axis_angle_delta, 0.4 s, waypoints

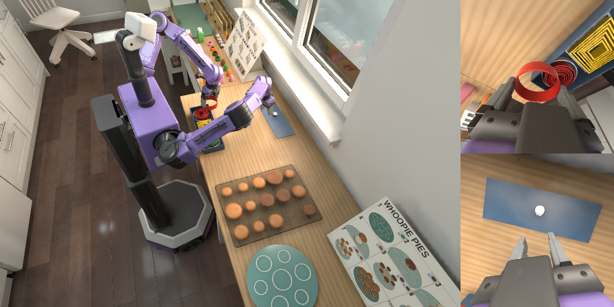R 639 -47 941, 28 7 -96, 25 -97 0, 44. L 390 155 949, -7 21 -98, -94 -35 -1, 88. Base. Camera -15 -883 1928, 28 53 -80, 89 -46 0

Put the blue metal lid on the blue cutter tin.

right position: 6.6 0.1 -3.4; rotation: 0.15 -0.93 -0.33 3.9; gripper: 4.5
left position: -6.1 -1.0 -1.2; rotation: -0.01 0.04 1.00 14.9; gripper: 7.7
base: 0.0 0.0 0.0
